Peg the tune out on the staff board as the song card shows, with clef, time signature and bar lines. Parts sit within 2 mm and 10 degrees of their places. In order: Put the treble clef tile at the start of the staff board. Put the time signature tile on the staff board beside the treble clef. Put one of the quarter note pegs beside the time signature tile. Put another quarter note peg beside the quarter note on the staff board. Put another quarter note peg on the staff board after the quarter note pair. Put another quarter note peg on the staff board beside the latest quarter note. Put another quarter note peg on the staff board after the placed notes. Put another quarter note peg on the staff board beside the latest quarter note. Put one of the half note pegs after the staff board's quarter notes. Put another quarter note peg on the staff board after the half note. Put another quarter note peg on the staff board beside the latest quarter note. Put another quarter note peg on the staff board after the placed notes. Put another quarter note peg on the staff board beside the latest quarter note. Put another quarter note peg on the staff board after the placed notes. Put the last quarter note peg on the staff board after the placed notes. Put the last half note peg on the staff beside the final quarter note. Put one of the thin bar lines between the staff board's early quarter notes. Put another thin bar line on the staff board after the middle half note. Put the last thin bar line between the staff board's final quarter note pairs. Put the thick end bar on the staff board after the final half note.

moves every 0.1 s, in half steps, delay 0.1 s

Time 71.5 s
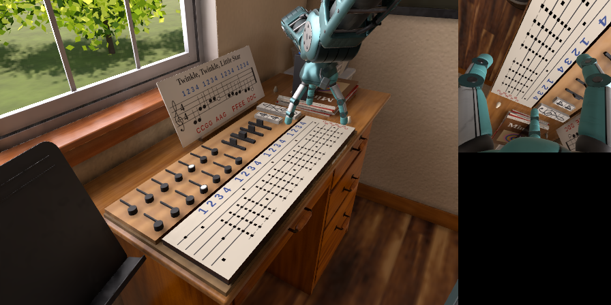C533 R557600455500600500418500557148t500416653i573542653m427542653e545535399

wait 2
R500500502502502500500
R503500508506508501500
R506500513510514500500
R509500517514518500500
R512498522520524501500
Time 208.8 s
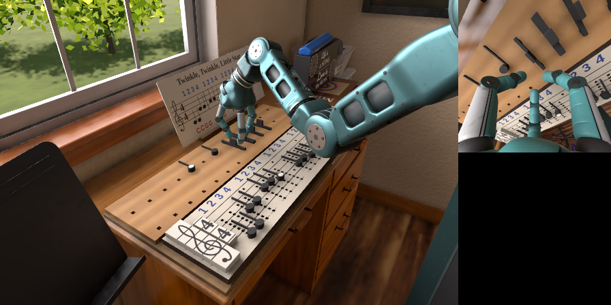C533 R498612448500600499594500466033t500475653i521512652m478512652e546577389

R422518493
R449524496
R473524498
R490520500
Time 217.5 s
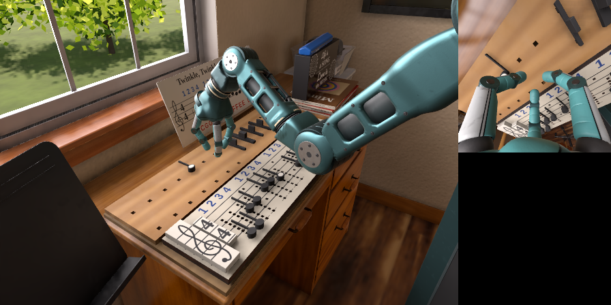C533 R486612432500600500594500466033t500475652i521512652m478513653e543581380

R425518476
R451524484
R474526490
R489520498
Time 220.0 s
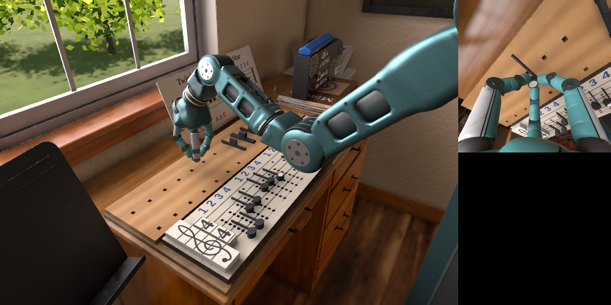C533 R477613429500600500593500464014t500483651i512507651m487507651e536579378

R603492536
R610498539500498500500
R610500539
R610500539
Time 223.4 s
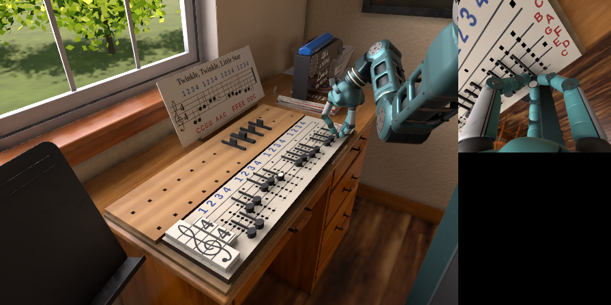C533 R581620464498600500594502467014t500483651i512507651m487507651e586577395

R500512500m512492493
R500508500m512492493
R500504500m512492493
Rm512492493
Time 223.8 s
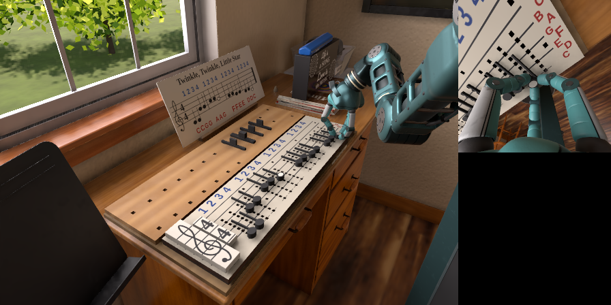C533 R581622464498600500594502467015t500482651i513507651m487508651e586577395

Rm511492493
Rm511492493
Rm511492493
Rt500506497i493495496m508494496
R500504500t500501499i498499499m502499499
Rt500499500i501500500m499500500
Rt500499500i501501500m499501500
Rt500498500i502501500m498501500
Rt500498500i502501500m498501500
R500496500t500494500i506504500m494503500
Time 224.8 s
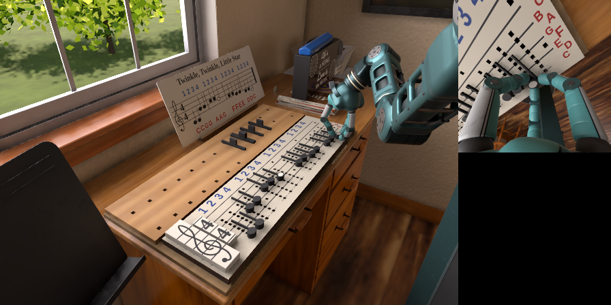C533 R581622465498600500594502467019t500481651i514508651m485508651e586577395

R500484500t500493501i508505501m492504501
R498470500500498500500t500495501
R490462502502492502500t500499501i503502501m497502501
R478462504503482504500
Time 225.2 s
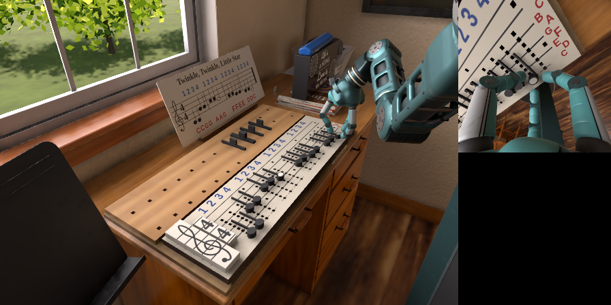C533 R581618465498600500595502468034t500474652i521512652m478512652e586577396

R455466507505476505500
R429468514507472505500
R405472516507472505500
R394476520507472505500
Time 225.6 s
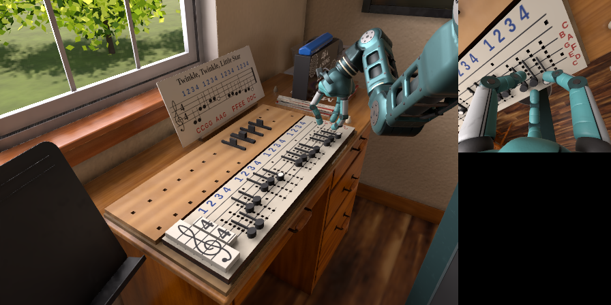C533 R570611467495600504599506485034t500475653i522513652m478513652e584574399

R390486520507472505500
R390496520507472505500
R389500518507472507500
R389500518509472507500
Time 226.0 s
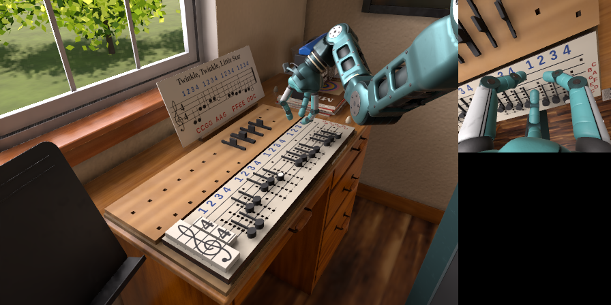C533 R544609471490599507599510507034t500475653i522513652m478513652e572569404

R388500519509472505500
R394504520509472505500
R406514518511472504500
R425524514511472504500
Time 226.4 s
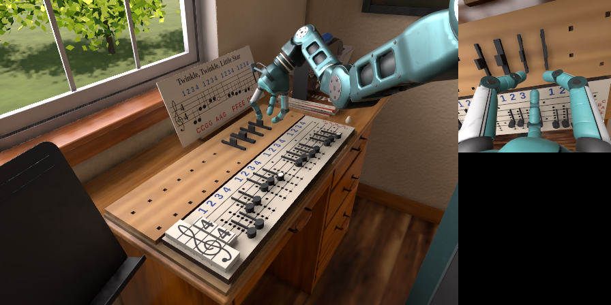C533 R525610475486598510596512525034t500475653i522513652m478513652e563563408

R453526508509476503500
R476524504507482503500
R492520501504490501500
R498514500
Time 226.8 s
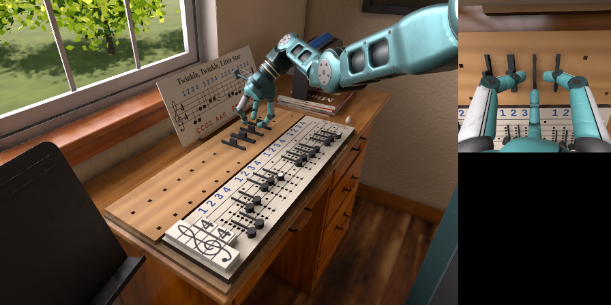C533 R516616476482598513591511541034t500475653i522513652m478513652e558555412

R500506500
R500504500
hold
hold
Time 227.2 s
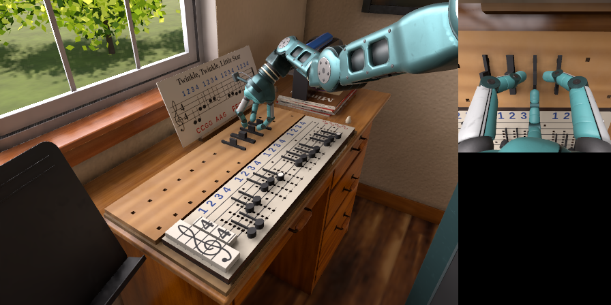C533 R516617477482598513591511541034t500475653i522513652m478513652e557554412

R502514500t500502500
R504526497t500505500i496498500m504498500
R504522497t500506500
Rt500505500m504498500
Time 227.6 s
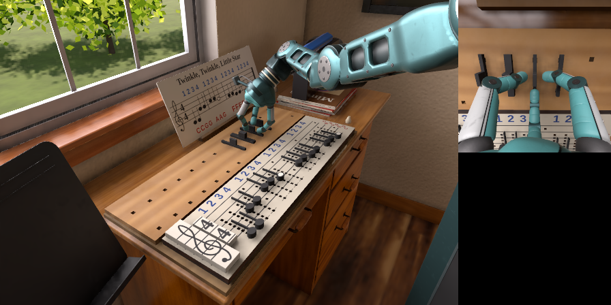C533 R516620476482597513591511541027t500479653i519511652m482511652e558554413

Rt500505500i496498500m503499501
Rt500505500i496498500m502499501
Rt500505500i496498500m503498501
Rt500505500i496498500m503498501
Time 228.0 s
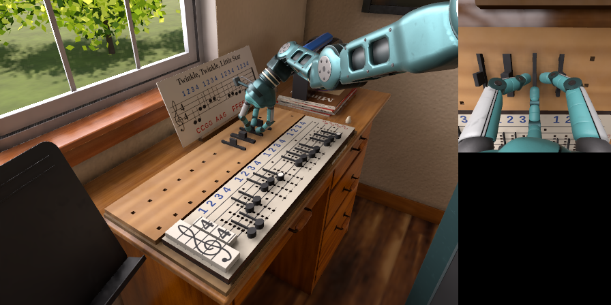C533 R516620476482598513591511541016t500485653i515509652m485508652e558554413

Rt500504500i496498501m503498501
Ri496498500m504498500
Rt500500499i496497500m503498500
R500498500t500506497i493496496m506497497
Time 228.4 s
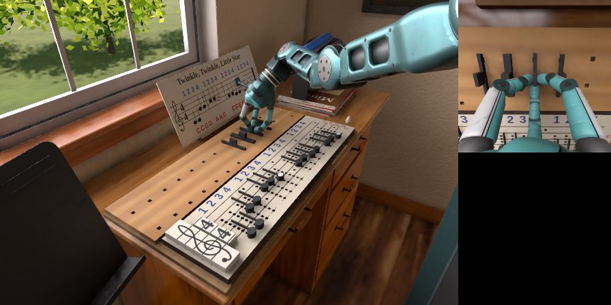C533 R516620476482598513591511541009t500488653i512507653m489506652e558554413

R500486500t500511494i488493492m511494493
R500474500t500510495i490494493m510494493
R499464494t500508496i492495495m507495495
R499462482
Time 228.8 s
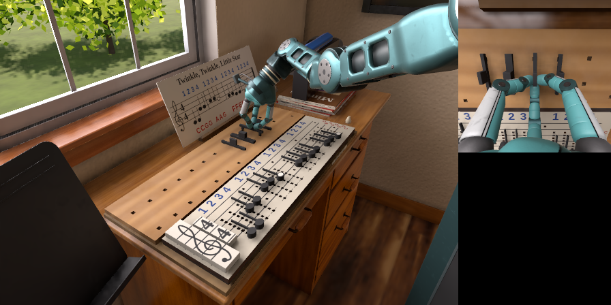C533 R516617476482598513591511541005t500490652i510506652m491505651e558555412

R497464458t500509496i491494494m508495495
R497468434i490494494m509494495
R497480407t500511495i488493493m511493494
R499488393t500512494i487492492m512492492
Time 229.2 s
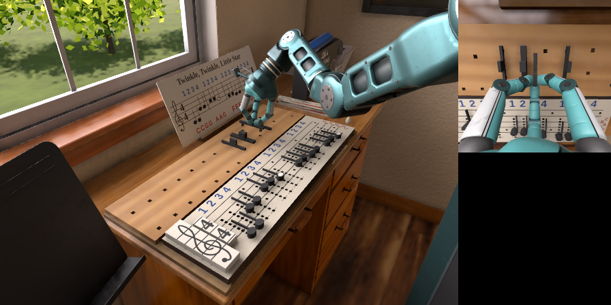C533 R516610466482597514591511541005t500490652i510506651m491505651e558566405

R497496385t500513493i486491491m513492491
R495498385498500498500t500512494m512492492
R495502385t500511494i487492492m511493493
R495502385i488492492
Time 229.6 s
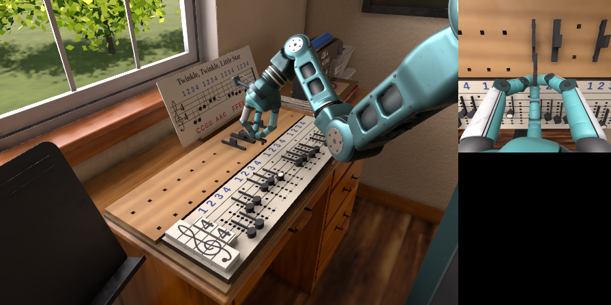C533 R515609441483598513591510541004t500491652i510506651m491505651e560584384

R495502385m511493493
R495500385m510493493
R496500387
R496502389
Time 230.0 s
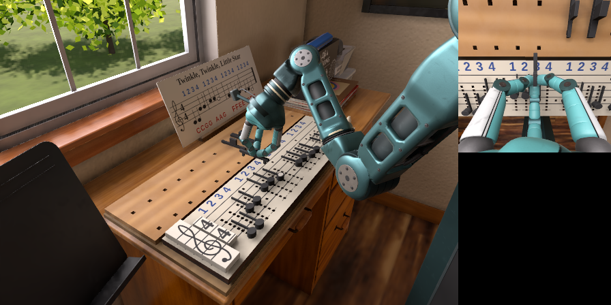C533 R514609417483598513591510541004t500491652i510506651m491505651e562593368

R498510401
R498518417498500498500
R497524446t500509495i490493494m509494495
R497524470t500507496i492495495m507496496
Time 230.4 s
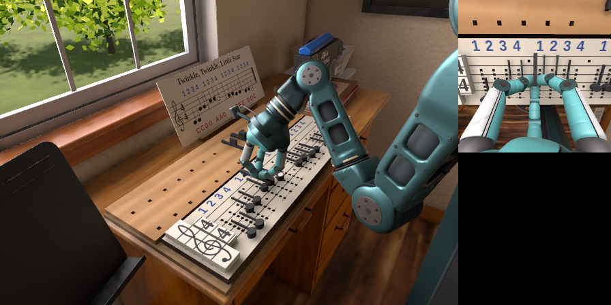C533 R514611401484598513591510541005t500491652i510506651m491505651e566596357

R498522490i492495495
R500516498t500508496i492494495
R500510500i491494495m508495496
Rt500509495i491494494m508495495
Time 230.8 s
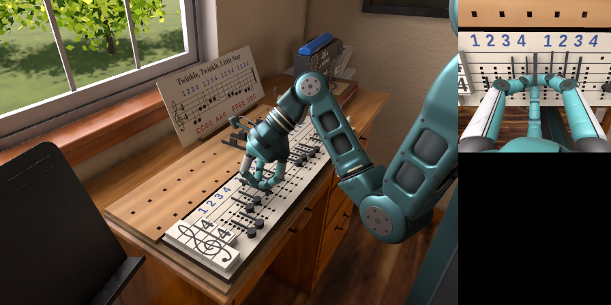C533 R514615399484598512591510541005t500490652i510506651m491505651e568597352

R500502500i491494494m508495495
Ri491494495m508495495
Ri491493495m508494495
Ri490493494m509494494
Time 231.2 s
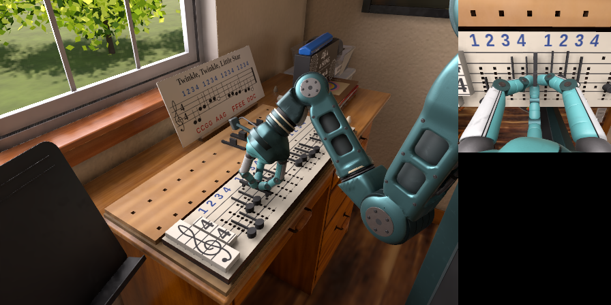C533 R514616399484598512591510541005t500490652i510506651m491505651e568597352

hold
R500504498
R500506498
R500510498i490493494
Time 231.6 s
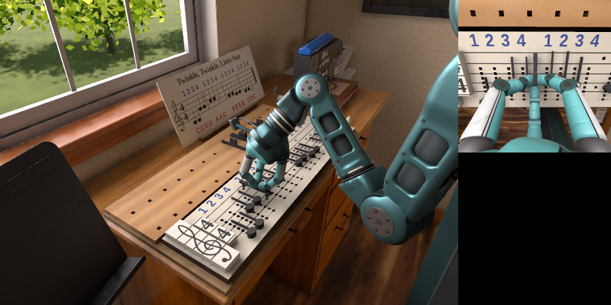C533 R514616398484598512591510541005t500490652i510506651m491505651e568597351

R500512500i490493494
R500512500t500510495i490493494
R500512500i490493494
R500510500i490493494
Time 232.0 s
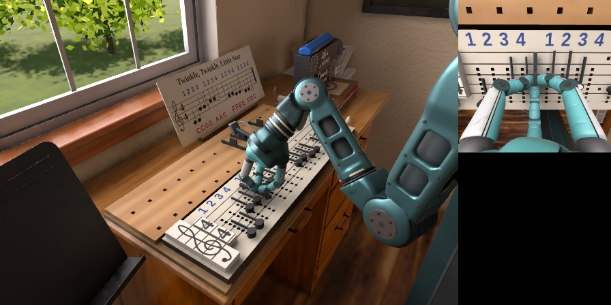C533 R513619398484598512591510541005t500490652i510506651m491505651e569598350

R500508500i490493494m509494495
R500504500t500509495i490493494m509494495
Ri490493494m508494495
Ri490493494m509494495
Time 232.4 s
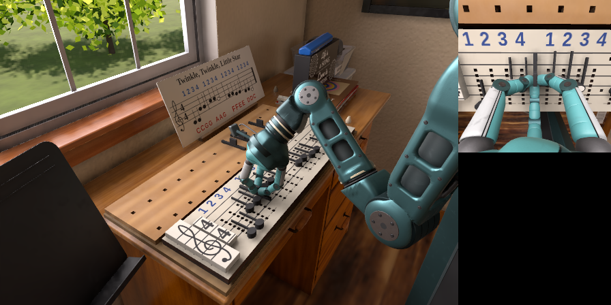C533 R513620398483598512591510541005t500490651i510506651m491505651e569598349

Ri490493494m509494495
Ri490492494m509494495
Rt500506497i494495496m506496496
R500504500t500501499i498499499m501499499
Rt500499500i501500500m499500500
Rt500499500i501501500m499501500
Rt500498500i502501500m498501500
Rt500498500i502501500m497502501
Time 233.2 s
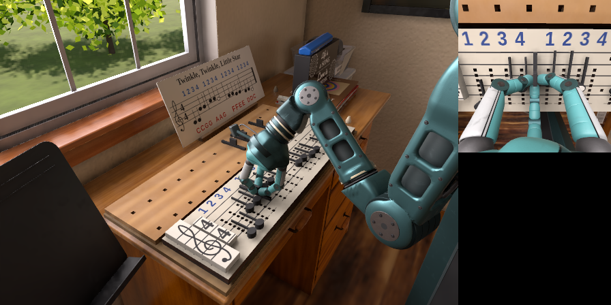C533 R514620398484598512591510541008t500488652i512507652m491505650e569598349

R498496500t500492500i506503500m492505501
R500484498m490506502
R498470500500502500500m490506502
R497462509498512500500t500497501i502501501m497502502
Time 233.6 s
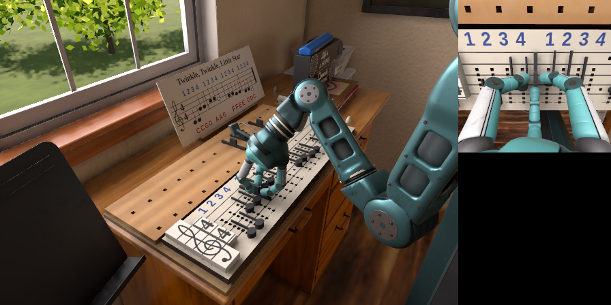C533 R514618398484598512591510540022t500481652i517510652m483510651e569598350

R493462521494524499500m500500501
R489466544489532498500
R482470566489536498500
R478480587491540497500
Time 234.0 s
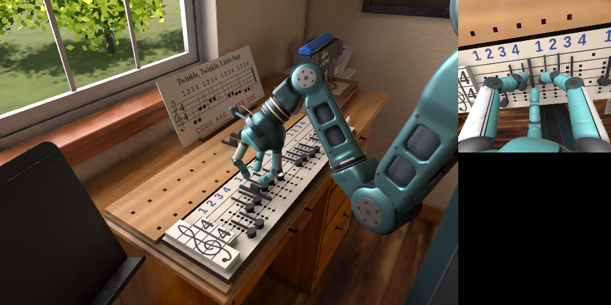C533 R512611404486599510597511524026t500479653i518511653m481511653e565596356

R474490598491540497500
R473496604491540497500
R475500604493540497500
R475500604493540497500
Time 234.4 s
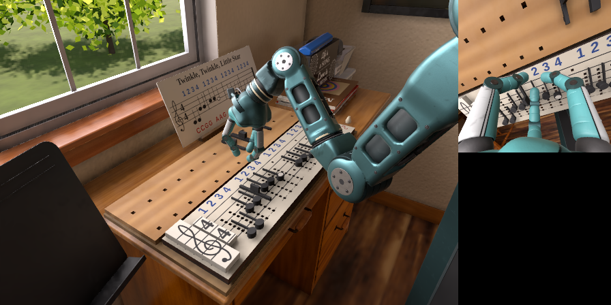C533 R507609424491599506599509495026t500479653i518511653m482511653e558591370

R473500604493540497500
R473500604495540495500
R474504600495540495500
R476512589497538494500
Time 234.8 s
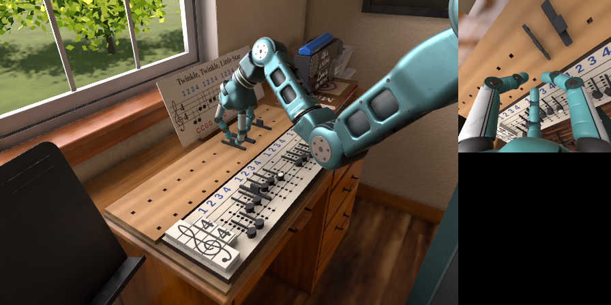C533 R502609445496600503594505467026t500479653i518511653m482511653e551582384

R481520572497538496500
R489526544497534496500
R494526523499528496500
R497522509
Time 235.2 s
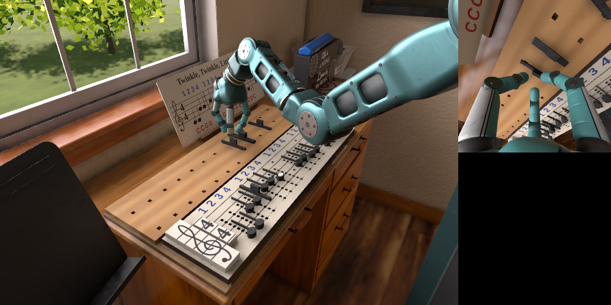C533 R499613458499600499583500444026t500479653i518511653m482511653e545573393

R498516502
R500510500500500500500
hold
R500502500
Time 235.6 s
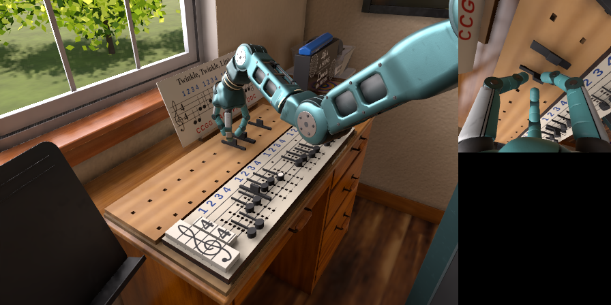C533 R498616458500600500581500441026t500479653i518511653m482511653e545573393

hold
hold
hold
R502514498t500505500i496498500m504498500
R504526497t500506500m505497500
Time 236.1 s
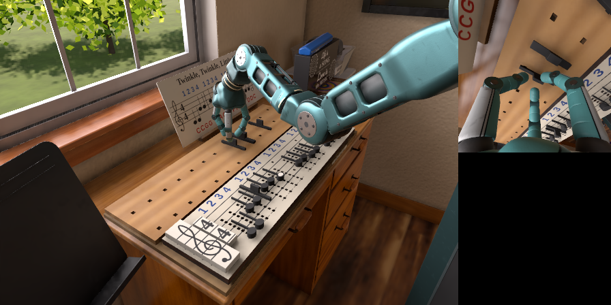C533 R498616458500600500581500441026t500479653i518511653m482511653e545573392

R504522497500502500500t500506500i495497500m505497500
Rt500506500i495497500m505497500
R500500500t500505500i495497500m505497500
Rt500501499i499499499m502499499
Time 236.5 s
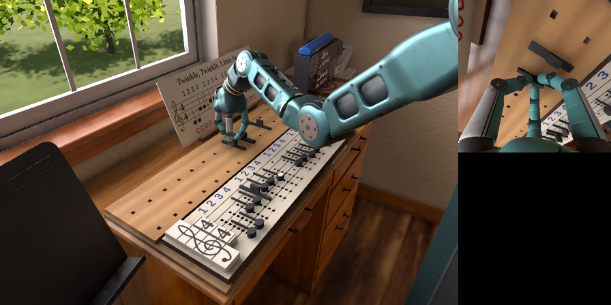C533 R499620458500600500580500440011t500487653i513507653m488507653e545574391

Rt500505498i494496497m507496497
R500498500t500508496i490494495m510494494
R500486500t500511495i487492493m513492492
R502472500t500511494i486492491m514492491
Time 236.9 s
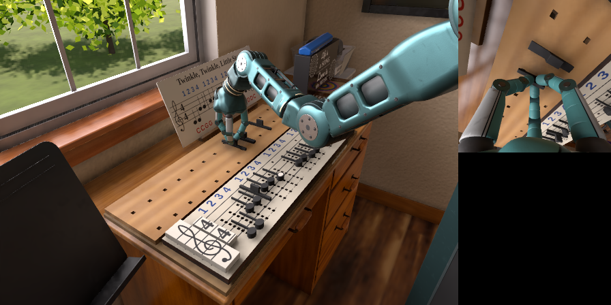C533 R499619458500600500580500440005t500490652i510506652m490505652e545574391

R505462495t500509495i487493492m513492492
R514462488t500508496i488493493m512493493
R532466472500500498500i489494493
R551470455
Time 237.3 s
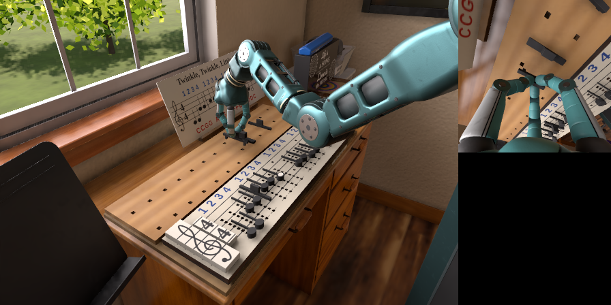C533 R501612457500600500580500440004t500491652i509505652m491505652e545574392

R569482438498500498500i489494494
R582492430
R587500425497500496500
R585502425
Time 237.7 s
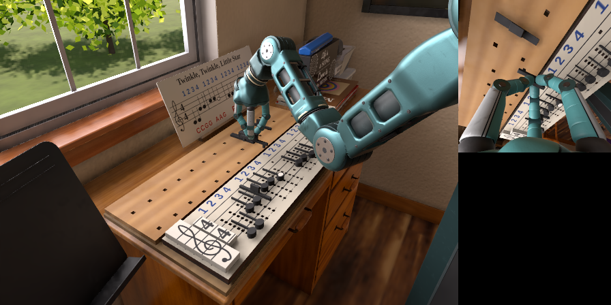C533 R517609442501600500580499440004t500491652i510506652m491505652e555585381

R576510433m511494493
R564518445i489494494m511494494
R542524463498498498500i489494494
R523526480i489494494
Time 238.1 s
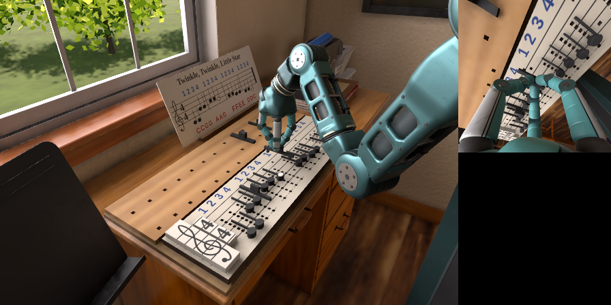C533 R530612431502600500580498441004t500491652i510506652m491505652e563592370

R509522492498500498500
R504516497
R500508500
R500506500
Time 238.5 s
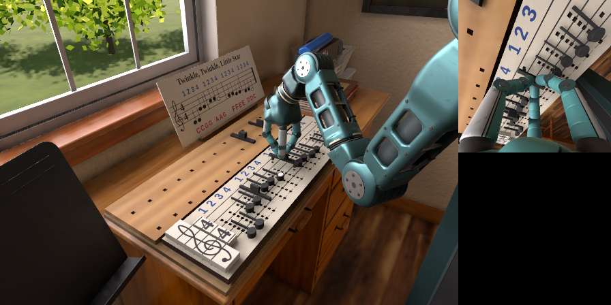C533 R531615430502600499580497441004t500491652i510506652m491505652e564593368

hold
hold
Rt500507497i489495494m511495494
hold
